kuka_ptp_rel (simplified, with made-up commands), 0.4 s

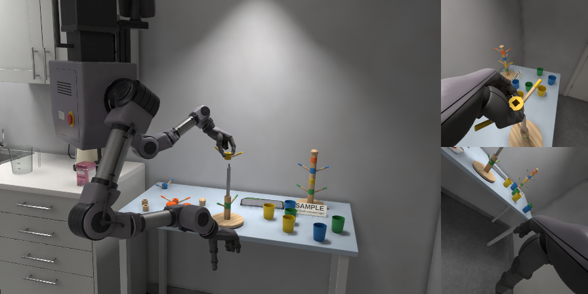R joints -37 13 120 2 -37 -5, 303 -328 914, 17 -17 -97, 97 22 13, 96, tips 15 -12 123, 26 105 124, 5 106 125, -11 40 66, -27 37 59. L joints 41 -8 78 19 -82 8, 674 96 1136, -7 -45 -89, -99 16 0, 26, tips 15 -26 124, 22 -67 126, 5 -67 125, -12 -43 56, -28 -40 50. Torso joints 616. Base. Camera -505 -1228 1568, 63 74 -22, 76 -65 3

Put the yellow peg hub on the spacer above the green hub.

L: PTP_REL {A1 -1.87, A2 -1.22, A3 -1.95, A4 -1.38, A5 3.80, A6 -0.63}
L: GRIP(11.2)
